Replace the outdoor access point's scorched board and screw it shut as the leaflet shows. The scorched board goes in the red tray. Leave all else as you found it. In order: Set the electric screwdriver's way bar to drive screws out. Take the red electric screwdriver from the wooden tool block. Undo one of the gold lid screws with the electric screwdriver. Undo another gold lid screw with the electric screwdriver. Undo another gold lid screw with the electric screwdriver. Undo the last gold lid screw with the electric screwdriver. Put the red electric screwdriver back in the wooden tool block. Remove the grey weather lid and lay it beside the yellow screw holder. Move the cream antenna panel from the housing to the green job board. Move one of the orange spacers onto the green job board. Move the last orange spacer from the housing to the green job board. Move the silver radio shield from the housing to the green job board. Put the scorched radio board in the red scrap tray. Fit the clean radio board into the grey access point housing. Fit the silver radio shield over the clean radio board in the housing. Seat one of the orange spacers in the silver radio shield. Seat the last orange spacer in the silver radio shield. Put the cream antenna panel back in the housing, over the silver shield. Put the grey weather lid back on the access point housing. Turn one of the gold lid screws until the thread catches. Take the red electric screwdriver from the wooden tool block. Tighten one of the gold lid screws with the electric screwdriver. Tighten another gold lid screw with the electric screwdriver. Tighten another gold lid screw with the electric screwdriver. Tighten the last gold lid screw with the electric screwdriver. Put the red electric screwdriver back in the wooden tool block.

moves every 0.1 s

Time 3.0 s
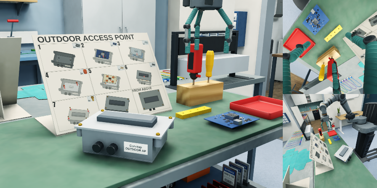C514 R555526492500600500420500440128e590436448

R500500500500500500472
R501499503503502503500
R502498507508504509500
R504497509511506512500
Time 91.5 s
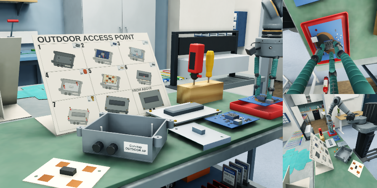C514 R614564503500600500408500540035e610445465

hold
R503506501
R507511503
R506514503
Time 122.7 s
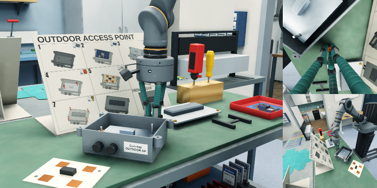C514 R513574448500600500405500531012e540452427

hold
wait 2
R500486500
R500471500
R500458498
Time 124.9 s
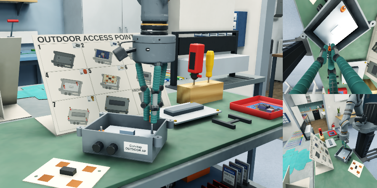C514 R511559425500600500405500531012e545440407

R500504500
R500504500
R500504500
R500504500
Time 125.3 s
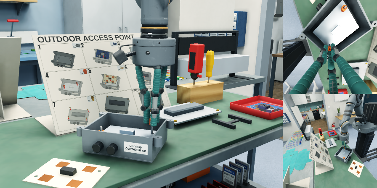C514 R511561424500600500405500531012e544440407

R500503500
hold
hold
hold
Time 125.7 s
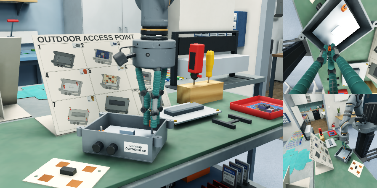C514 R511561424500600500405500531012e543441408

R500506500
R500513500
R500513500
R500509500
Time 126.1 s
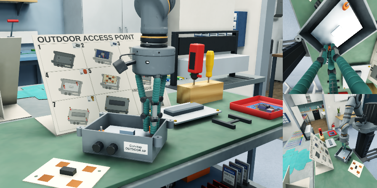C514 R511566424500600500405500531012e541443409

R500505500
hold
hold
R500502500500500500515
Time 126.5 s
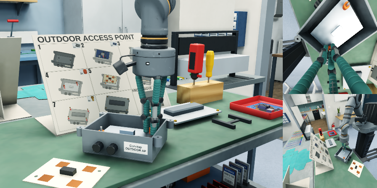C514 R511566424499600500405499531012e541443409

hold
hold
hold
hold
hold
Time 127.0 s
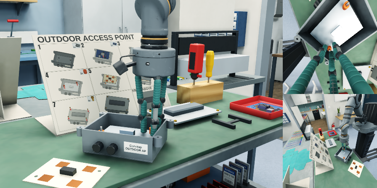C514 R511566425499600500405499531026e541443409

R501494500
R501480500
R498470498500501500509
R495469494500502500500
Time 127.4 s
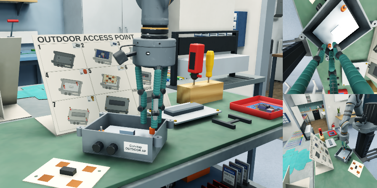C514 R511559424499600500405499532027e545439407

R489476489500506500500
R483487485499512501500
R479495481499516501500
R477499479499517501500
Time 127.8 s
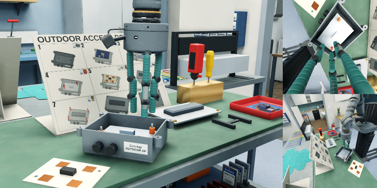C514 R504552418498600500412498547036e546438401

R476501478499518502500
R476501478500518502500
R476501478500517502500
R476501477499517503500
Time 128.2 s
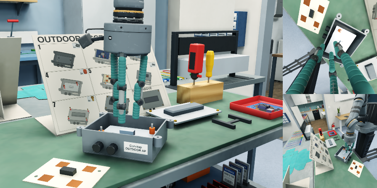C514 R494552409496600500427497569036e540441394

R476501478499517503500
R476501479500517502500
R476501478500517502500
R476501477499517502500
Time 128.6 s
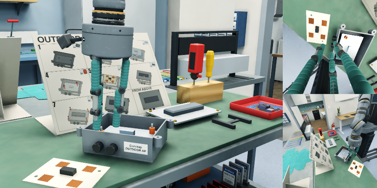C514 R483553399493600502448495585036e535445388

R477502479499517503500
R478504481499517503500
R480508482500516502500
R484513485500513502500
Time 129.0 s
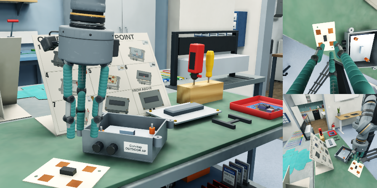C514 R473555391491600503472495596036e529450381

R488518489500508502500
R493522495
R497519498
R499509499
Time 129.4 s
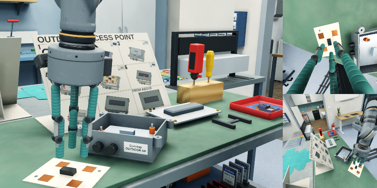C514 R469563388490599504479494598036e525456379

hold
hold
hold
R500509501
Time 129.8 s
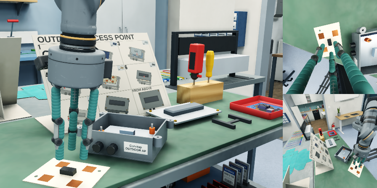C514 R470564387490599504479494598036e525456379

R500518501499501499500
R500519500
R500515500
R500512500
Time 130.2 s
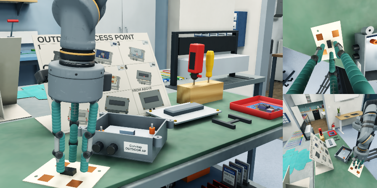C514 R470571388491600503480495598036e522460380

R500509500
R500505500
hold
hold
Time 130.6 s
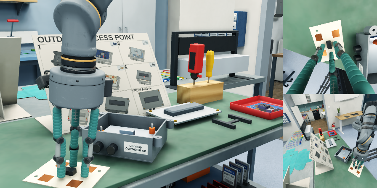C514 R470573387491600503480495598036e521461380

R500502500500500500476
hold
hold
hold
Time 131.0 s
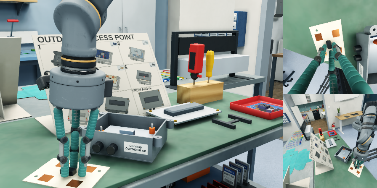C514 R470574387491600503480496598021e521462380

hold
hold
hold
hold
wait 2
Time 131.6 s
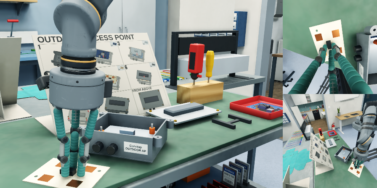C514 R470574387491600503480496598019e521461380

R499488501
R500473501
R501459500
R504453503
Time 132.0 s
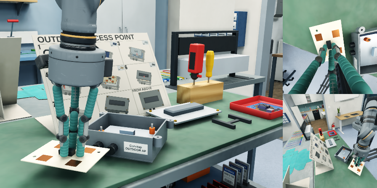C514 R470560388490599503480495598019e525455380

R513460515
R523474527
R530488537499500500500
R534497541e520486521
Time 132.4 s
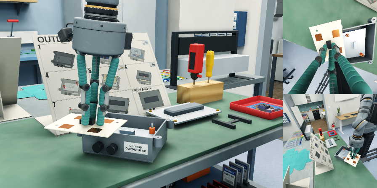C514 R481551400489599502480496598019e535445385

R535501541499501499500
R534502540
R532504539
R529507534
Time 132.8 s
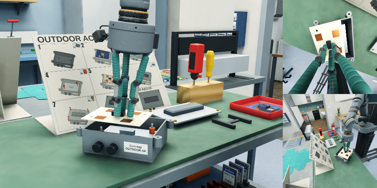C514 R495552417490599501481497598019e543440395

R518512521
R507514508
R501510501
R500503499500500500500
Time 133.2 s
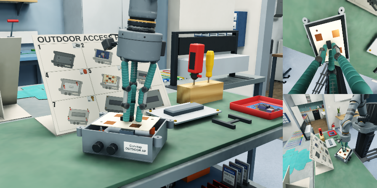C514 R499557421490600501481497598019e543441400

hold
hold
hold
hold
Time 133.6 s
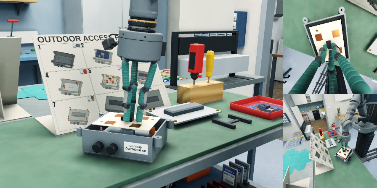C514 R499556421490600501481497598019e543441400

R499501500
R499503500
R499504500
R500505500
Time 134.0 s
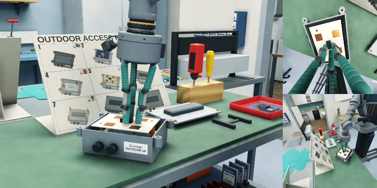C514 R498558421490600501481497598019e542442400

R500505500
R500505500
R500505500
R500504500
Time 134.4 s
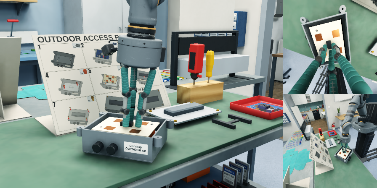C514 R498560421490600501481497598019e541443401

R500502500
hold
hold
R500503500
R500505500
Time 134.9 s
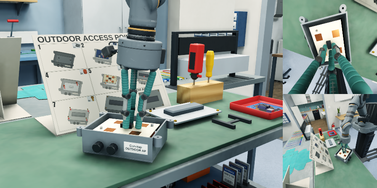C514 R499561421490600501481497598019e541444401

R500504500
hold
hold
R500502499500500500517
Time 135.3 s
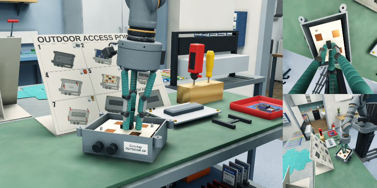C514 R499562421490600502481497598019e540444401

hold
hold
R500502500499500500500
hold
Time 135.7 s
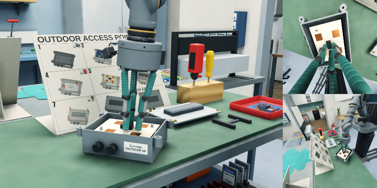C514 R499562421490600501481497598023e540444401

hold
hold
hold
R501493501
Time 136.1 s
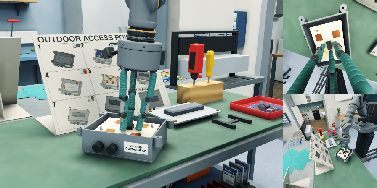C514 R499561421490600501481497598035e540444401

R502479502
R509474512500498500540
R521480529500494499540
R529490541500491498540
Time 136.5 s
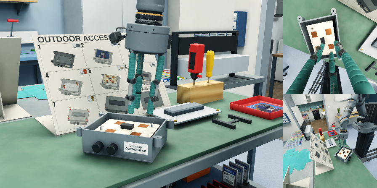C514 R505552429491600501475497597043e547439403

R531498546500490497540
R532502546500491497539
R532502545500491497500
R532502545501491497500
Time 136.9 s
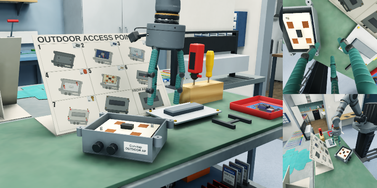C514 R519553449495600500461498592078e553439417

R531502545501491498500
R531501545501491498500
R532501545501490498500
R531504544500490497500
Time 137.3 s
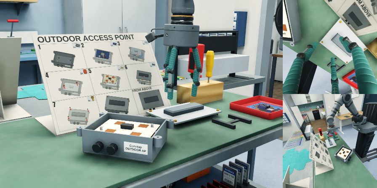C514 R533553469497600500448499585086e560440430

R530508543501491497500
R523515534501493498500
R513521519
R505518507
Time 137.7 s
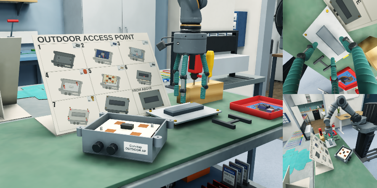C514 R542561481500600499440501580086e563445443

R501509501
hold
hold
hold
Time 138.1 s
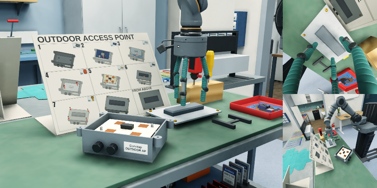C514 R542562481500600500441500581086e562446444

R499510500
R498520499
R498520500
R500514500
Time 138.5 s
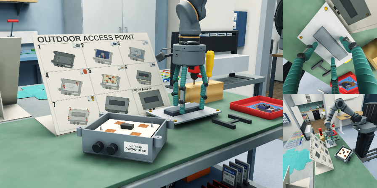C514 R541569481500600500441500581086e560450447

hold
R500501500
hold
R500500500500499500464
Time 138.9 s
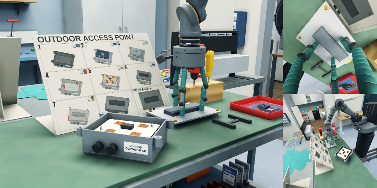C514 R542570481500600500441500581086e560451447

hold
R500500500
hold
hold
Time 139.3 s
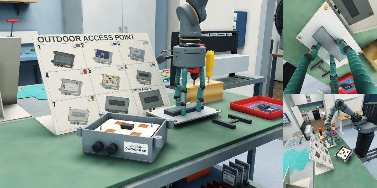C514 R542570481500600500440500580063e560451447

hold
hold
hold
hold
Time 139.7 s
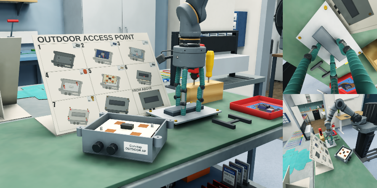C514 R542570481500600500440500580062e560450447

hold
R500487500
R500472499
R499458498
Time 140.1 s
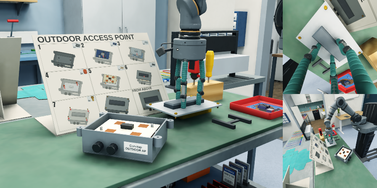C514 R542562480500600500440500580062e562447445

R497454495500501500500
R490462486500506500500
R482476476500512500500
R474490466499516499500
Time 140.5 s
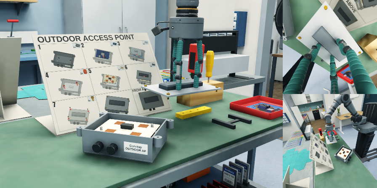C514 R536547473500600501451499587062e563439434

R470498460499518499500
R469500459500518500500
R469500458500518501500
R469500458499518501500
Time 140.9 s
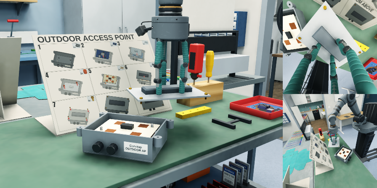C514 R522548455500600500477500597062e556439422

R469501458499518500500
R469501459500518500500
R469500458500518501500
R469499458500518501500
